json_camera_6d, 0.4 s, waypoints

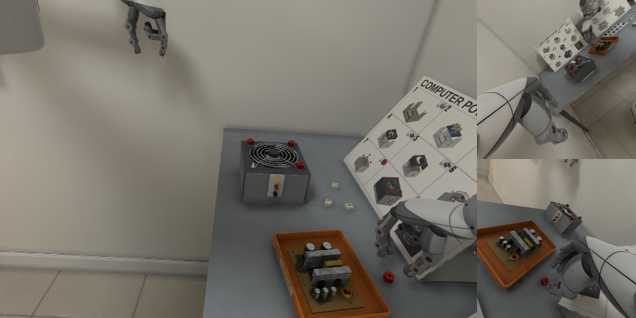R 269 168 509, -9 84 54, -45 -52 73, 28, tips 15 28 135, 25 73 136, 7 72 135, -11 44 72. L -235 -289 793, -7 86 50, -99 -10 5, 31, tips 13 -18 134, 16 -84 136, 7 -47 80, -11 -43 71. Base. Camera 438, 7 -86 -50
{"right": {"position": [0.269, 0.168, 0.509], "rotation": [-0.889, 0.174, -0.423, -0.448, -0.516, 0.730], "gripper": 0.028, "thumb": [0.015, 0.028, 0.135], "index": [0.025, 0.073, 0.136], "middle": [0.007, 0.072, 0.135], "ring": [-0.011, 0.044, 0.072]}, "left": {"position": [-0.235, -0.289, 0.793], "rotation": [-0.094, 0.496, -0.863, -0.993, -0.104, 0.048], "gripper": 0.031, "thumb": [0.013, -0.018, 0.134], "index": [0.016, -0.084, 0.136], "middle": [0.007, -0.047, 0.080], "ring": [-0.011, -0.043, 0.071]}, "base": [0.000, 0.000, 0.000]}

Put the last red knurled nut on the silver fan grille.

{"right": {"position": [0.266, 0.200, 0.527], "rotation": [-0.889, 0.174, -0.423, -0.448, -0.516, 0.730], "gripper": 0.029, "thumb": [0.015, 0.028, 0.135], "index": [0.026, 0.073, 0.135], "middle": [0.007, 0.072, 0.135], "ring": [-0.011, 0.044, 0.071]}, "left": {"position": [-0.235, -0.289, 0.793], "rotation": [-0.094, 0.496, -0.863, -0.993, -0.104, 0.048], "gripper": 0.031, "thumb": [0.013, -0.018, 0.134], "index": [0.016, -0.084, 0.136], "middle": [0.007, -0.047, 0.080], "ring": [-0.011, -0.044, 0.072]}, "base": [0.000, 0.000, 0.000]}
